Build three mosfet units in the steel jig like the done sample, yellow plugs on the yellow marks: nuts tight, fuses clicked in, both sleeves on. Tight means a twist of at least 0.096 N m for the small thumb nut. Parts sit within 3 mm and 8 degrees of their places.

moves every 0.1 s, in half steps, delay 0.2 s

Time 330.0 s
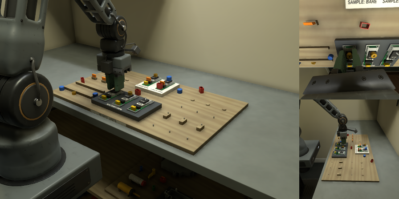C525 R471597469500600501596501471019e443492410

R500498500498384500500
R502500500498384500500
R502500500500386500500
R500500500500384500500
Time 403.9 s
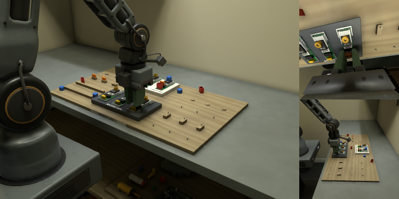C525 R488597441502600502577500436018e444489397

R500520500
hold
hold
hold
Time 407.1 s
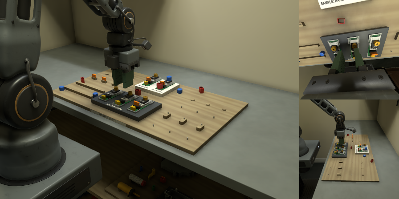C525 R475590466501600501581500441028e442490405

R443512610500502500500
R444520607500504500500
R450530598502504502500
R457536585502506502500
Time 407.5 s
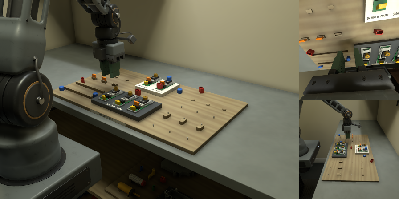C525 R462592490501600501580500440028e441497421

R471530559
R482522535
R492510517502502500500
hold
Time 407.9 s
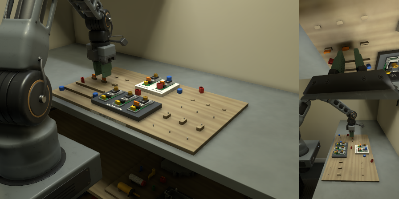C525 R455599503500600501578500438028e440504432

hold
hold
hold
R500508500
R500514502500502500500
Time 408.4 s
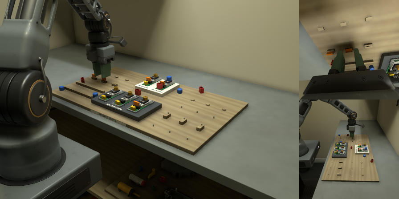C525 R454599504500600501578501437028e440504433

R500516502
R500514500
R500512498
hold
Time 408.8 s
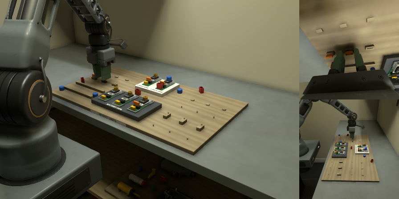C525 R454602504500600501577501437028e441505434

R500502500
R500500500500500500472
hold
hold
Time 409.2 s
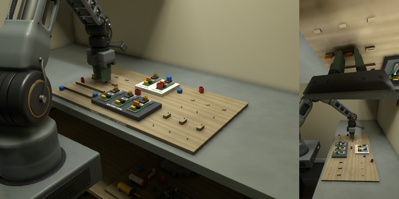C525 R454603504500600501577501437028e441506435

hold
hold
hold
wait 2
R500480500
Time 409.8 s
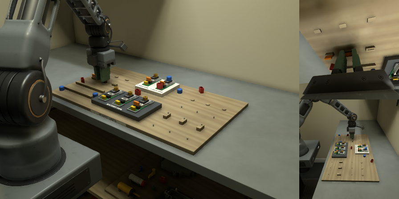C525 R454603504500600501577501437018e441506434

R500458498
R505448485500498500500
R514452466
R527472434500496500500
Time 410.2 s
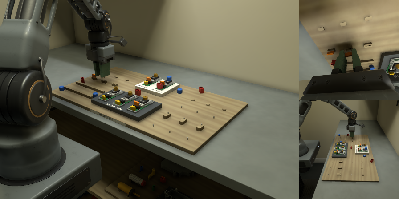C525 R455596503500600502578501437018e440502431

R537490406500494500500
R542498390
R545500387
R545502385
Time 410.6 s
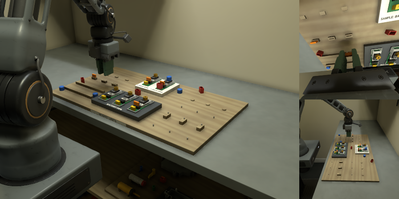C525 R462592484500600502580501440018e441494416

R543502389498502500500
R539500398498504500500
R535500414498504500500
R526506438498504500500
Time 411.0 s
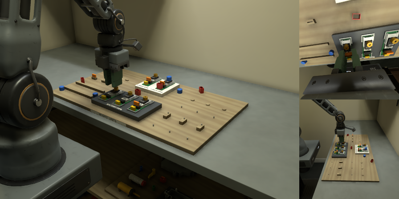C525 R472592460500600502579501438018e440489401

R514512462500504500500
R508514483
R503514497
R502510500
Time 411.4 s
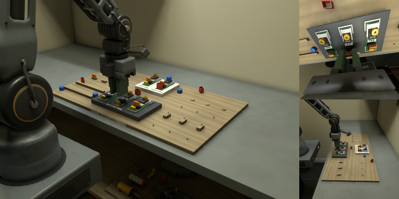C525 R476594451500600502577501436018e439488397

R500504500
hold
hold
hold
R500504500
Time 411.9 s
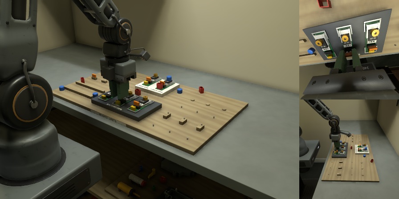C525 R476595450500600502577501436018e440489398

R500508502500502498500
R500510502
R500510500
R500512500
R500516500
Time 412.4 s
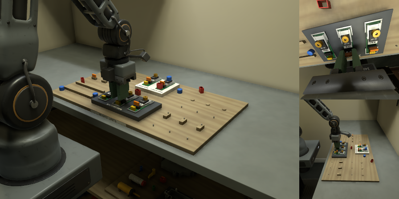C525 R476597451501600502577500436018e440489399

R500522500
R500528500
hold
R498520498
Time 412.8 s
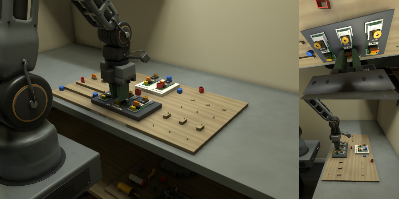C525 R476598451502600503577500436018e441489400

hold
hold
R498508498
R498502498
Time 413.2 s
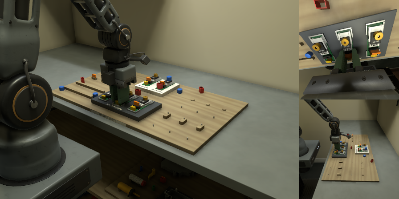C525 R476599451502600503577500436018e442489401

R498500498
R498500498500500502510
R498500498500500502507
hold
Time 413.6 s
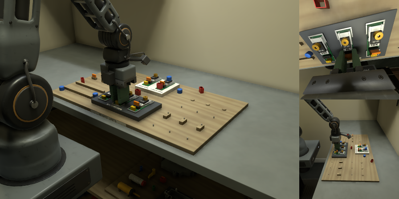C525 R476599451501600502577501436018e441489400

hold
hold
hold
R502498500
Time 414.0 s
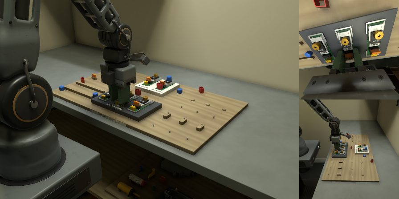C525 R476599451501600502577501436025e441489400

R500482500
R502466502
R508474510498498500500
R515492518
hold
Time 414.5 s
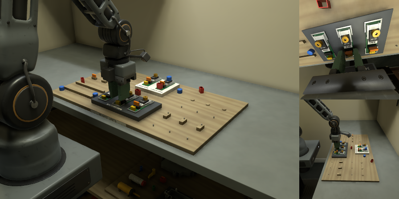C525 R476595451501600502577501436025e440489398

R503502503
R500500500
R500500502500500500475
R500500500
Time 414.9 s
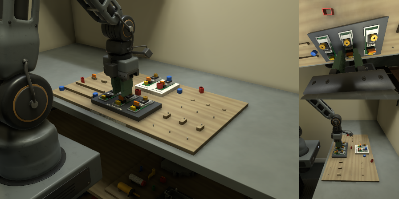C525 R478594453501600501577500436025e441489400

hold
hold
hold
hold
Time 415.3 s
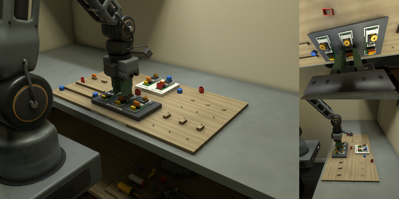C525 R478594453501600501577500436014e441489400

hold
hold
R500502500
R500506500
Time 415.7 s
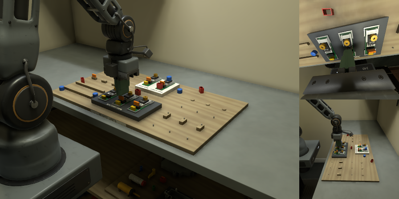C525 R478594453501600501577500436000e441489400

R500514500
R500524500
R500524500
hold
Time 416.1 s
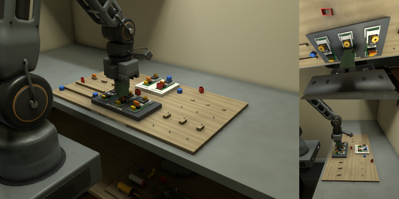C525 R478596453501600501577500436000e442489401

hold
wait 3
R500510500
R500502500
R500496500
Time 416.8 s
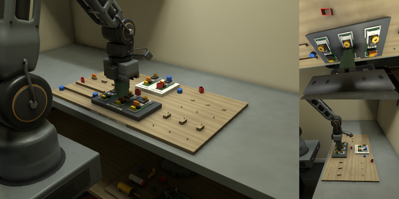C525 R478596453501600501577500436000e442490401

R500492500
R500492500
hold
hold
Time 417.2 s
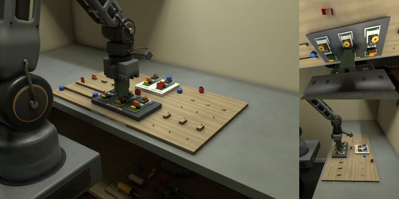C525 R478595453501600501577500436000e441489400

hold
R500500500500500500525
hold
hold
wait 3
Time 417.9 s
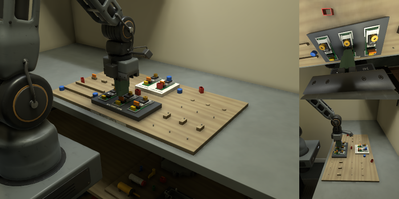C525 R478595453501600501577500436005e441489400

hold
hold
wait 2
R493494515500498500500
R483490533500496500500
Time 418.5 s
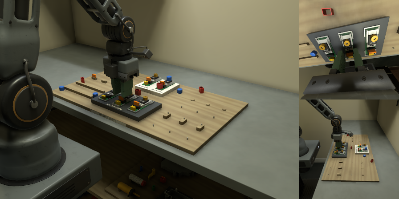C525 R478595453501600501577500436025e441489400

R466492560500494500500
R453498584500494500503
R444500598500494500500
R443500602
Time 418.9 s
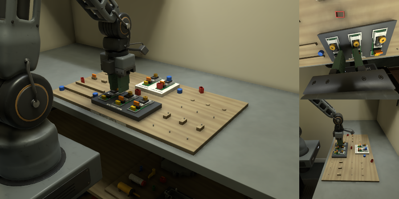C525 R473593463501600501579500439025e441491406

R443500602
R443500602
R443500604
R443504600502504500500
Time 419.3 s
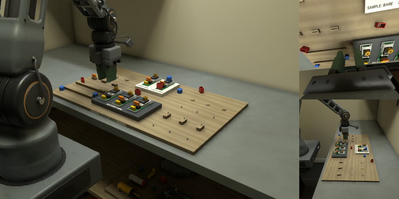C525 R459593485501600501581500441028e440496420

R447516591502506500500
R456528579
R469528557500504500500
R482520535
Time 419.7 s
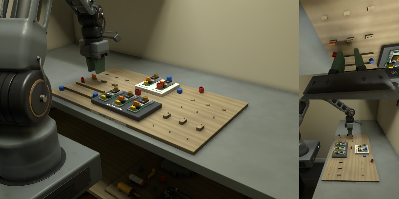C525 R447596506501600501579500439028e437505434

R493508515
R499502504
hold
hold
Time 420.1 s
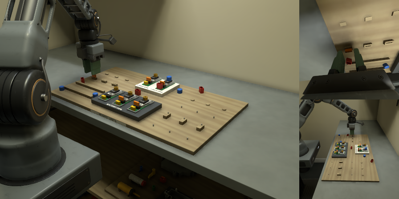C525 R444599512501600501578500437028e436508438

hold
R500506500
R500514500502502500500
R500518500
R500514500
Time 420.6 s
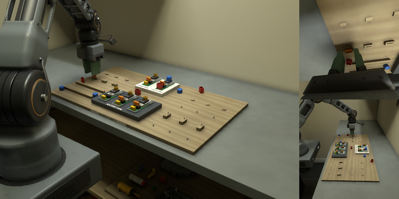C525 R444601512501600501578500437028e436508439

R500510500
R500506500
hold
hold
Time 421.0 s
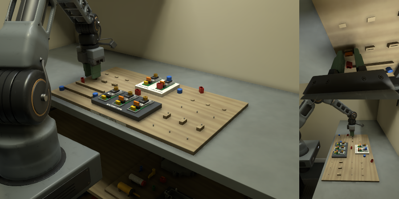C525 R444603512501600502577501437028e436509439

R500500500500500500472
hold
hold
hold
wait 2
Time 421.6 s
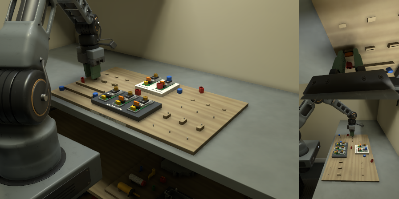C525 R444603513501600502577501437019e436509439

hold
hold
R500478500
R500458498
R505454485
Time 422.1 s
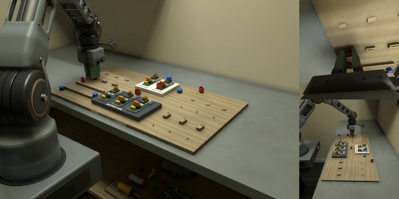C525 R444603512501600501577501437018e436509439

R514464466498498500500
R526480436500496500500
R535494407500496500500
R540498392
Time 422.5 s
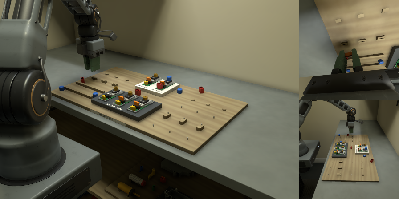C525 R446594507501600502578500438018e436504434

R540500390500498500500
R540502390
R540500390498502500500
R538500400498504500500
